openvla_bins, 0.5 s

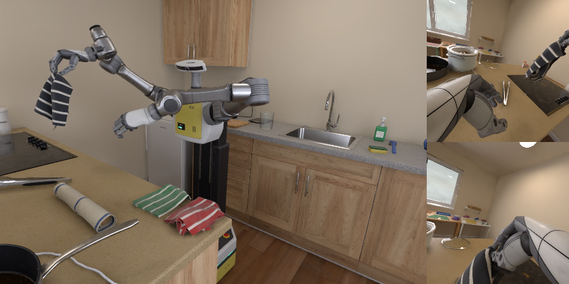R -650 -287 1058, -38 90 -21, -84 -43 -32, 0, tips 18 45 132, 24 60 135, 7 60 134, -11 56 132. L -349 -52 1007, -54 44 72, 73 -16 66, 34, tips 15 -26 134, 25 -76 135, 7 -76 135, -11 -76 131. Base. Camera 1400, 4 -96 -28

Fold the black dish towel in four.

155 135 121 136 130 122 0 128 128 128 128 128 128 128 128 128 128 128 128 138 131 120 138 117 137 84 128 128 128 128 128 128 128 128 128 128 128 128 128 128 128
